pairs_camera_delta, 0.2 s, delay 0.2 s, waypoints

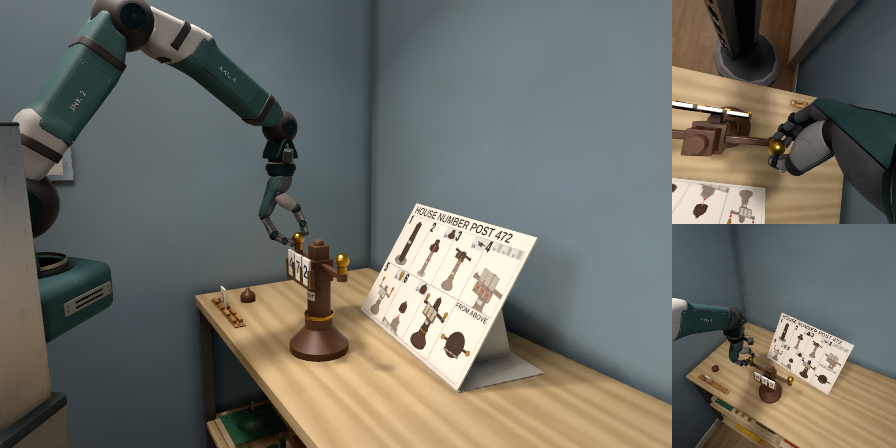R -87 26 1099, 60 79 11, -80 58 17, 19, tips 13 27 124, 24 62 125, 6 61 125. Base. Camera 1278, 0 -98 -19

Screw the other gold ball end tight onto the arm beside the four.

position x=+2 y=+1 z=+1 rotation rx=+0.1 ry=+28.4 rz=+5.6 grip=-16 thumb thumb_x=+2 thumb_y=+8 thumb_z=-2 index index_x=-1 index_y=-4 index_z=-1 middle middle_x=+0 middle_y=-2 middle_z=-1 | base forward=+0 left=+0 turn_left=+0.0
